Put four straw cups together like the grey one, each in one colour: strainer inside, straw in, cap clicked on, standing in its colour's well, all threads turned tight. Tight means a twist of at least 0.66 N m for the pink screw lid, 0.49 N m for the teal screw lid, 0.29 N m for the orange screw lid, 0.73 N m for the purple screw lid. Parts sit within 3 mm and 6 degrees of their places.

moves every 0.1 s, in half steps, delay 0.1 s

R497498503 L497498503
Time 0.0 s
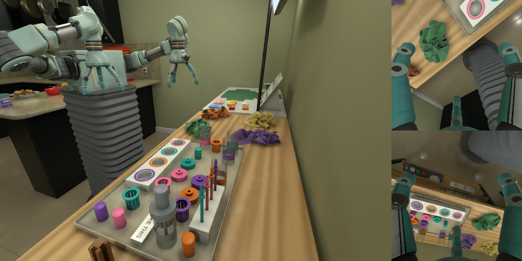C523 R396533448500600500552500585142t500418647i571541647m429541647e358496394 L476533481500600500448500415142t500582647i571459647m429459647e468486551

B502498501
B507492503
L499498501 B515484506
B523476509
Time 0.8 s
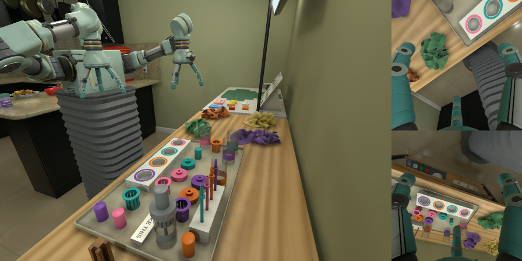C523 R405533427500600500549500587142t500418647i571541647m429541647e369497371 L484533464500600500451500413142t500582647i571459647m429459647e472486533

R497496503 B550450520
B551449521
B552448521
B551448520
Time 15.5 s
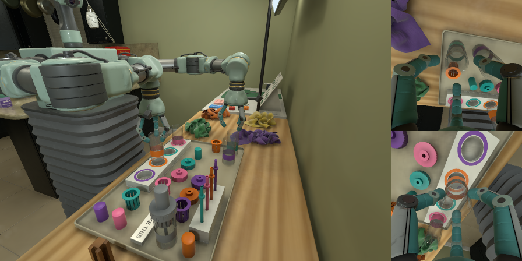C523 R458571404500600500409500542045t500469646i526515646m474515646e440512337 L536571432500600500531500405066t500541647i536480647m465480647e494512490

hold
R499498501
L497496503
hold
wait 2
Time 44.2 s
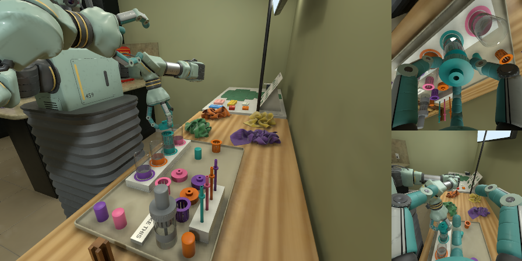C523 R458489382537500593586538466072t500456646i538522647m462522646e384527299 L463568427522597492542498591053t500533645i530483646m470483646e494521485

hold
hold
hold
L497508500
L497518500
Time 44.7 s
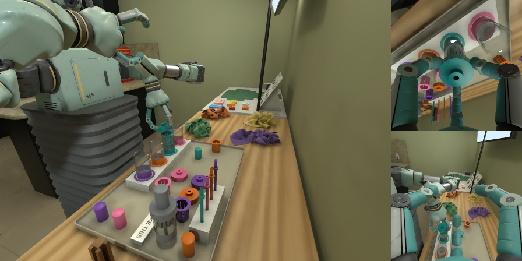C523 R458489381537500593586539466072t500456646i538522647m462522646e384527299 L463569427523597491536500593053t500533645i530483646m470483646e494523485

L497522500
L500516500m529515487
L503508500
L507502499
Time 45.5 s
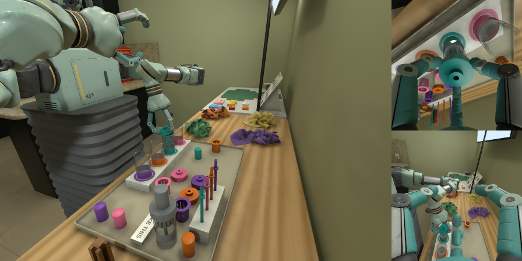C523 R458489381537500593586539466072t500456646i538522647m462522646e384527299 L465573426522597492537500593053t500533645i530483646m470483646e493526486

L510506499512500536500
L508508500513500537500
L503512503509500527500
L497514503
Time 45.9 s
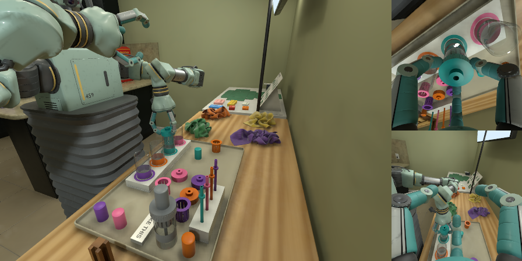C523 R458489381537500593586539466072t500456646i538522647m462522646e384527299 L466574425506600498537500593053t500533645i530483646m470483646e493529488

L493512504
hold
hold
hold
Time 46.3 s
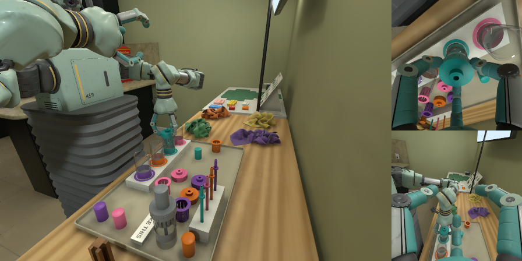C523 R458489382537500593586539466072t500456646i538522647m462522646e384527299 L465576426500600500537500593053t500533645i530483646m470483646e493531489

R500498503
hold
L497502503500524500500
L497504503500568500500
L497506503500610500500
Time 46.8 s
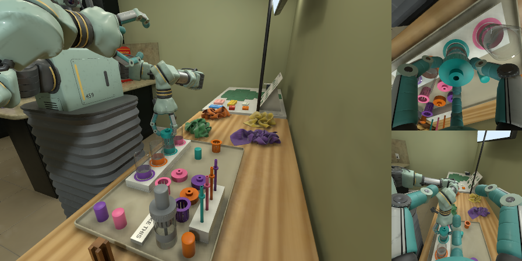C523 R458489381537500593586539466072t500456646i538522647m462522646e384527299 L466576426500600500541500591053t500533645i530482646m469483646e493530489

L497506503500634500500
L497504503500642500500i472515487m530514487
L498504504500646500500
L498504504501646501500
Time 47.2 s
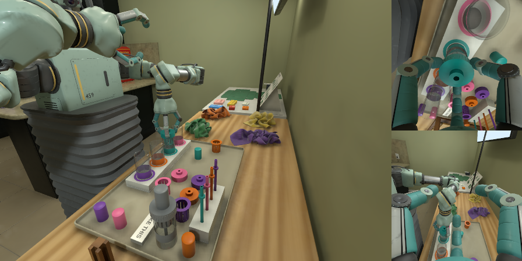C523 R458489381537500593586539466072t500456646i538522647m462522646e384527299 L465576425500600499591500541053t500533645i530482646m469483646e494522490

L498506504501646499500
L498504504501646499500
L497504506500646500500
L497504506500646500500
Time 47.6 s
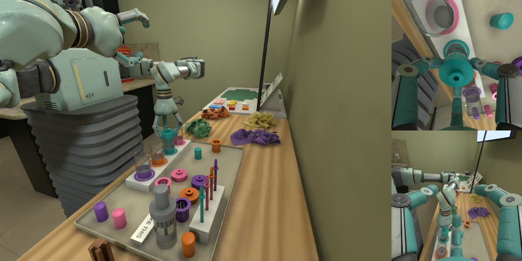C523 R458489381537500593586539466072t500456646i538522647m462522646e384527299 L466576425501600500592499462053t500533645i530482646m469483646e494514490

L498504504500646500500i473516487m531513486
L498494504501622499500
L498472504501578499500
L500444506497536500500
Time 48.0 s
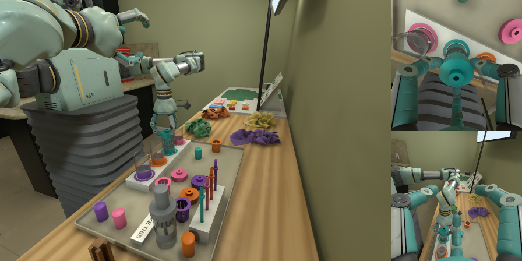C523 R458489381537500593586539466072t500456646i538522647m462522646e384527299 L465576425500600499546500411053t500533645i530482646m469483646e494509489

L498414504493510501500
L500404506484502507500
L500404506474500511500
L501412507464500515500
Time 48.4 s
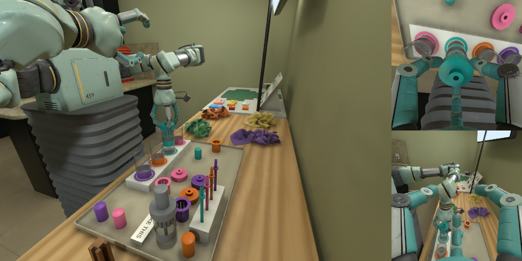C523 R458489381536500593586539466072t500456646i538522647m462522646e384527299 L465566426499600497532497405053t500533645i531483646m470482646e493501492

L501416507457500516500
L501418507456500517500
L501418504454500519500i471515487m529515487
L503418503454500519500
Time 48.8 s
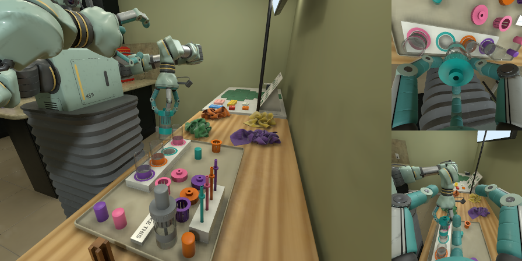C523 R458489382537500593586539466072t500456646i538522647m462522646e384527299 L466550426489595472533477408053t500533645i531483646m470482646e491502511

L504418502454500519500
L504418502454500516500
L506420500456500517500
L504420499456500517500
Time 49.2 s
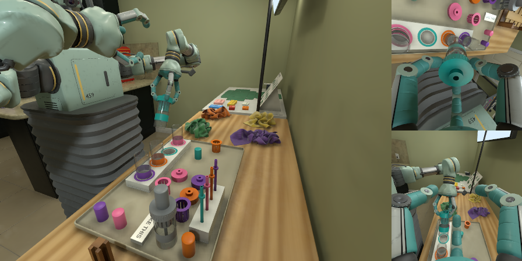C523 R458489382537500593586539466072t500456646i538522647m462522646e384527299 L466538425481586452536460416053t500533645i530483646m470482646e488506520

L506420497454500519500
L506420497454500519500
L507420496453500517500
L509422495454500516500
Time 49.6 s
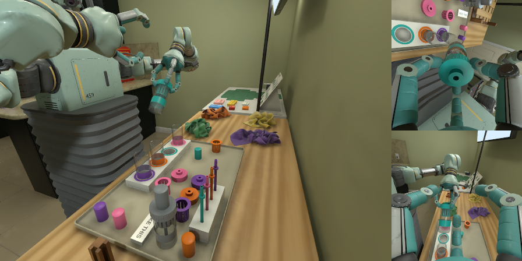C523 R458489382537500593586539466072t500456646i538522647m462522646e384527299 L467523424473566430541442430053t500533645i530483646m470482646e484513530

L509422492456500517500
L510422490456500517500
L510422488454500519500
L510424488454500519500
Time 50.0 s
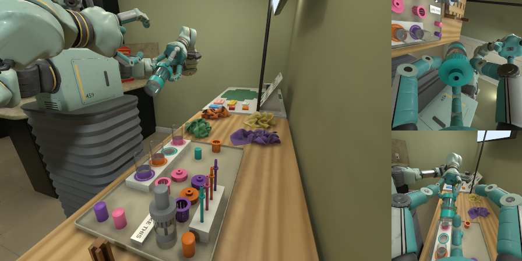C523 R458489382537500593586539466072t500456646i538522647m462522646e384527299 L469512422468546417547432444053t500533645i530483646m470482646e483518532

L510424488453500517500i471514487
L509426489456500517500
L506430489457500516500
R500498508 L505440490464500515500
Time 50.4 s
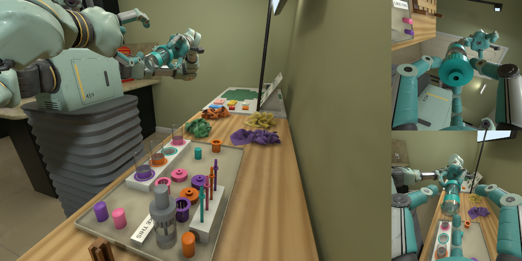C523 R458489382537500593586539466072t500456646i538522647m462522646e384527299 L471497419464517408555424464053t500533645i530482646m470482646e483527531

R505498520 L504454493471500511500
R512498539 L503468497481500507500
R518496557 L501482499
R522496570
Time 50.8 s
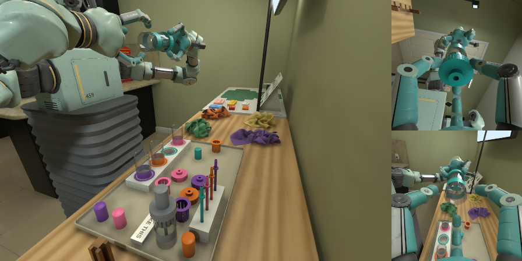C523 R459489385537500593586539466072t500456646i538522647m462522646e388526300 L472490418464501407559423476053t500533645i530482646m470482646e483531529

R525498573
R519498564
R514498550
R508496531
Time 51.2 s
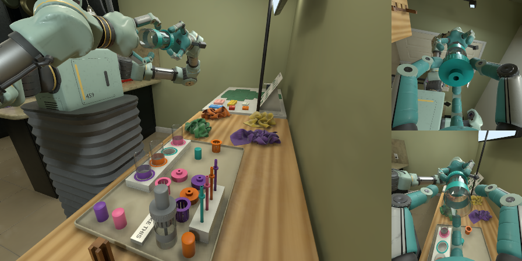C523 R463489395536500593586539466072t500456646i538522647m462522646e395525302 L472489418464500407560423477053t500533645i530482646m470482646e483531528

hold
hold
hold
hold
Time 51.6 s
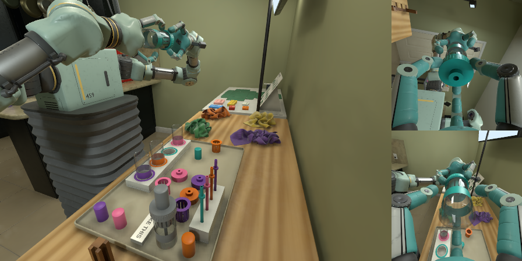C523 R464489399537500593586539466072t500456646i538522647m462522646e398524303 L472489418464500407560423477053t500533645i530482646m470482646e483531528

R499498501
hold
R499500501 L494498500
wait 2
R497498500
L497496500
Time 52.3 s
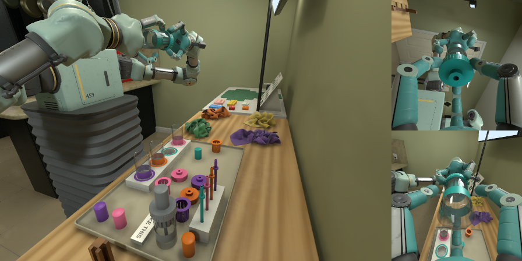C523 R465489399536500593586539466072t500456646i538522647m462522646e398524303 L472489418464500407560423477053t500533645i530482646m470482646e483531528

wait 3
R497496503t500508500i493496500m507496500
R498496504t500512500i490494500m510494500
Rt500512500i490494500m510494500
Rt500511500i490494500m510494500
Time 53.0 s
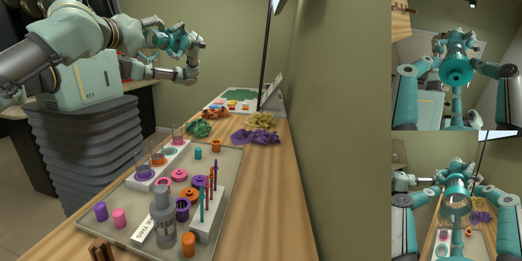C523 R465489399536500593586539466055t500465646i531518647m469518647e398524303 L472489418464500407560423477053t500533645i530482646m470482646e484531528

Rt500505499i493496498m507496498
Rt500513495i483490493m517490493
Rt500521490i474485485m527484485
Rt500523490i473485485m528484485
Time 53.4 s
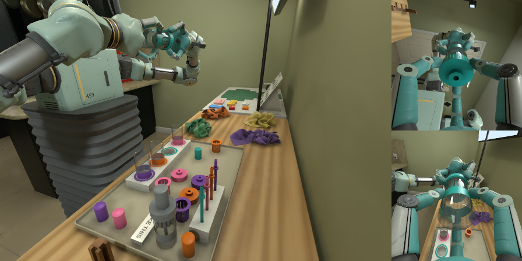C523 R465489399536500593586539466046t500469646i526515646m473516646e398524304 L472489418464500407560423477053t500533645i530482646m470482646e484531528

hold
Ri474485486
Rt500521491 Li471515488m530514486
R497498500503500506500 L496498501497500494500
R497498500515500539500e493486496 L496498501488500470500
R497498500530500579500 L496498501478500441500
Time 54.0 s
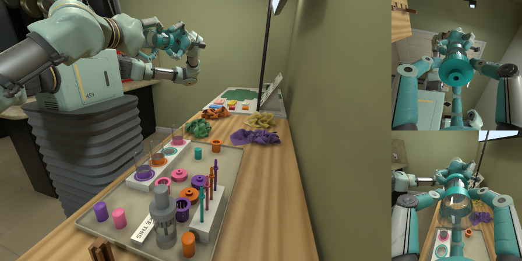C523 R465489399536500593586539466045t500469646i526515646m473516646e398524304 L472489418464500407559423477053t500533645i530482646m470482646e484531528

R496496501542500609500 L497496500468500417500
R496498501548500623500 L497498500464500407500
R496498501548500626500 L497498500463502406500
R499498501549500627500e487462493 L499498501463502406500
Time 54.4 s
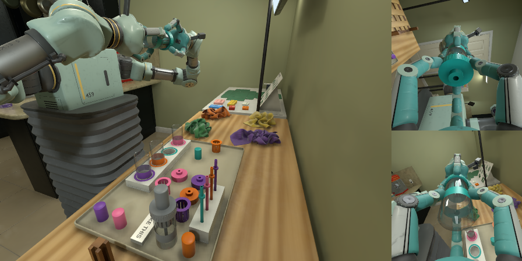C523 R465489399536500593555581479045t500470646i526515646m473516646e396520302 L472489418464500407526404490053t500533645i530482646m470482646e484533526

R499496501549500627500m526483486 L499498501462500404500
R499496501549502627500 L499498501462500404500
R496496501548500626500 L497496500462500404500
R496496501548500626500 L496496501464500404500
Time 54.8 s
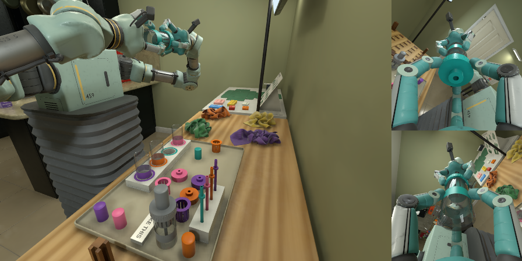C523 R465489399536500593478597508045t500469646i526515646m473515646e393511301 L472489417464500407467407513053t500533645i530482646m470482646e485538522

R496498501549500624500 L496498501464500404500
R497496503548500626500e490460498 L497498500462500404500
R497496503548500626500 L499498501462500404500
R497496503549500627500 L499498501462500404500
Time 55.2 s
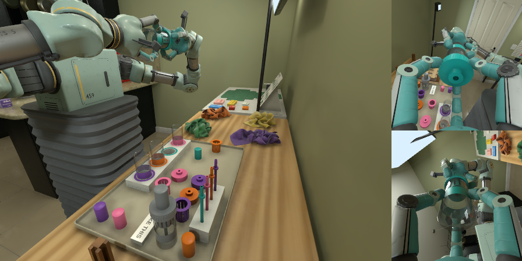C523 R465490399536500593427562528045t500469646i526515646m473515646e391507301 L471489417463500407429436528053t500533645i530482646m470482646e485540520

R497498503549500627500 L497498503464500404500m531513486
R496498501549500627500 L497498500464500404500
R497496500548500626500e491456505 L497498500463500403500
R497496500548500626500 L497498500462500404500
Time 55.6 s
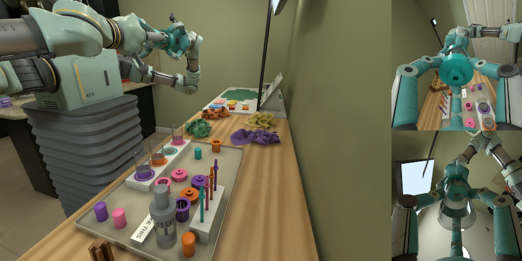C523 R465489399536500593409480535045t500469646i526515646m473515646e389498301 L471489417463500407407495537053t500533645i530482646m470482646e485542517

R499498501548500626500 L499498501462500404500
R497498503546500619500 L497496503464500410500
R497498503533500587500 L497496503475500433500
Ri469494486m521476486 Li476519488m534510486
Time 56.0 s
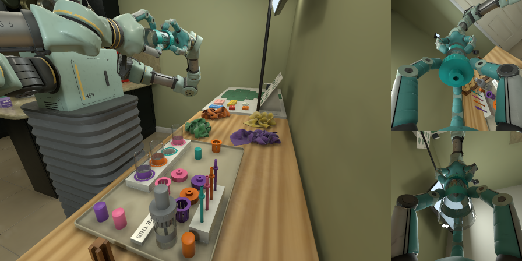C523 R465489399537500593445419521045t500470645i530508645m478521645e388492302 L471489417463500407419549532053t500533645i527479646m466485646e485544515

Rt500521491i466499486m516472487 Li479521488m536507485
Ri465502487m514470487
Ri464503486m514469486 Li480522488m538505485
Ri464503486m514468486
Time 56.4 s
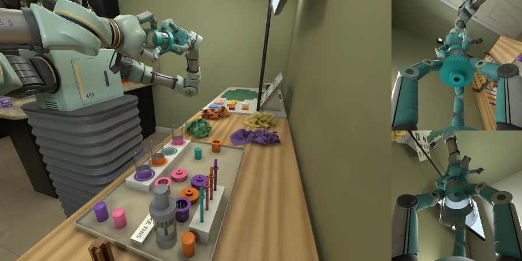C523 R465489399537500593456412518045t500470645i531506645m481522645e387491302 L471489417463500407424558530053t500533645i525479646m465486646e485544515

R496496501501498504500i464504486m514467485 L499496501497498494500i481524488m539504484
R496496501504498507500i464504486m514466485 L499496501496498490500
R496498501505498511500 L499496501495500489500i481525488m539503484
R496498501505500514500t501521491i465503486m514467485 L499498501495500486500
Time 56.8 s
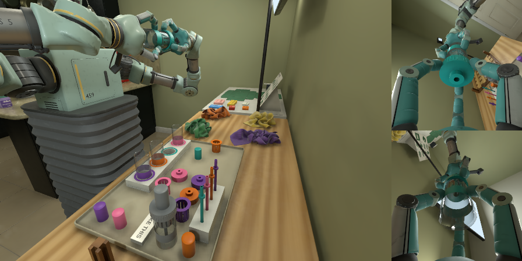C523 R465489399536500593455412518044t500469645i529509645m478519645e387491302 L471489417464500407424558530053t500533645i526479646m466486646e485544515

R496498501505500514500 L499498501493500487500
Lt499480492i482526488m540502484
Rt501522491i465504486m514467485
Li483527488m541501484
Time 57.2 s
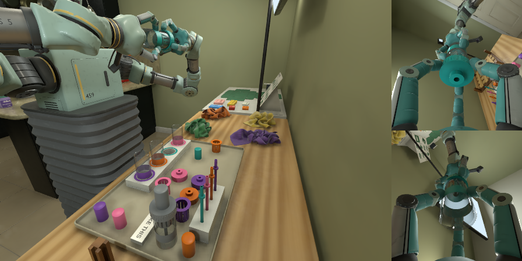C523 R465489399537500593459410516044t500469645i529510646m478518645e387491302 L471489417463500407426561529053t500533645i526479646m466486646e485544515

hold
Lt499480492i483528487m541500483
Rt501517494i472501490m514476489
Rt500506499i491499498m505493498
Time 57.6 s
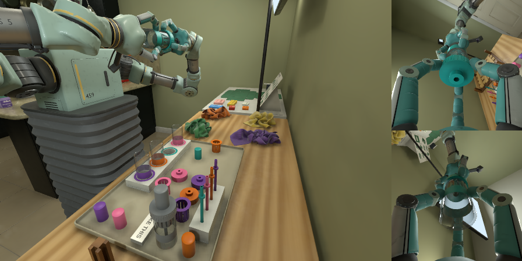C523 R465489399537500593459410516044t500469645i529511646m477517645e387491302 L471489417463499407426561529053t500532645i527480646m466485646e485544515

R496498498t500499500i500501500m499500500 Lt499480492i483529487
Rt500498500i501502500m497499500 Lt499480493i479527487
Rt500498499i504503500m496498500 Lt499480493i468518486m527509489
Rt500498499i505503500m497498500 Lt499481493i463512485m519515491
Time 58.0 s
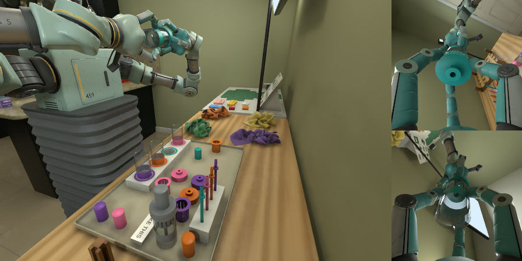C523 R465489399536500593461409515050t500466646i529512646m475522646e387491302 L472489417463500407427563528054t500532645i542492647m484474642e485544515

R497500497t500491500i509507500m490501500 Lt499482493i460509485m515518492
R489500480t500492501i507507501m488502500 Lt499482493i460509485m516519491
R480498458i505506501m489500501
R471498431499500499500m495499501 Li461511484m520518490
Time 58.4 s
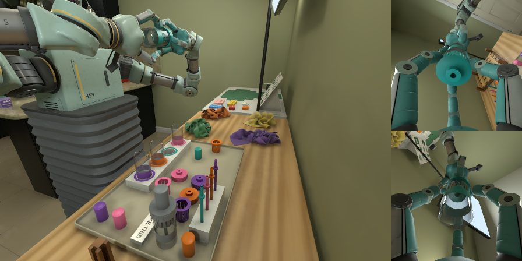C523 R464489397536500593462409515069t500458646i537519646m463523646e384491301 L472489417464500407428563528053t500532645i537486647m476477645e485544515

R465500417496500498500m499499500 L497496503503500500500
R470514419485500495500i500501500m501499500e439496491 L500498514510500505500
R479536434470498495500 L506500530521498510500t500481493m526516487
R491562453456496492500 L514512550535498516500
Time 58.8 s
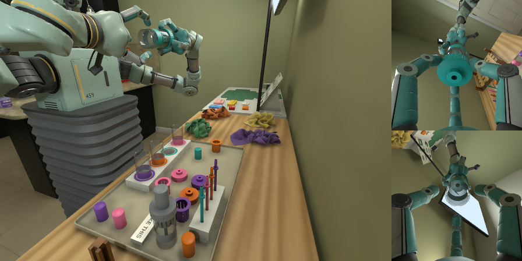C523 R459492383536505593460411521070t500457647i537521647m462522647e374491299 L472489418464503407427561531053t500531645i533483647m472479646e485542517

R501584469448494492500 L519524564549494523500
R508598479444494490500 L518544563556492527500
R512604486442492489500 L510558554560488528500i466514485m527517487
R512606489441490490500 L503572538561486530500
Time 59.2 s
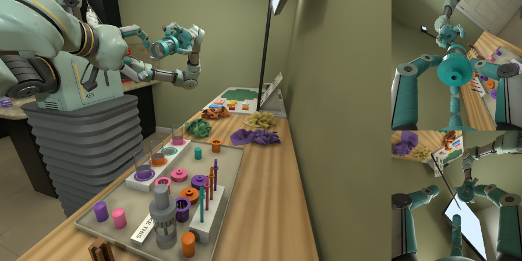C523 R460505379534527590455421541070t500457647i537521647m462521647e373489300 L475495427465522409420543541053t500532645i533483647m472480646e484535525

R512606489441486490500 L496578525562482527500
R512606489442484491500 L491584514562480527500
R512606489444482493500 L490584507562476524500i467513485m528516486
R512606489444482496500e560474523 L487586501560472523500
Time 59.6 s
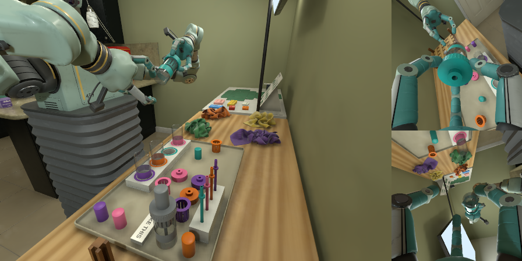C523 R462524376530553579447441561070t500457647i537521647m463521647e378484302 L475509431468547418411514543053t500532645i532482647m471481646e483528531

R512606489444480496500e566484523 L486584497557470520500
R513606490444478496500e573488525 L483584491558466517500
R513608490445476497500e578494528 L482584490558466517500
R513608490445474500500e584500531 L482584487558462514500
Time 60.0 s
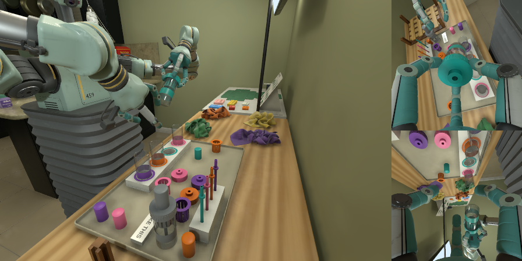C523 R464545374522578559437466569070t500457647i537521647m463521647e391481307 L473526431475572435404489524053t500532645i531481646m470481646e485522528

R513608490446474501500e590508534 L481584485556460513500
R513606490446472504500e594516538 L481584485553458510500
R513606490448472506500e599514547 L481582485552456506500
R513606490449470507500e602522552 L481584485551454504500
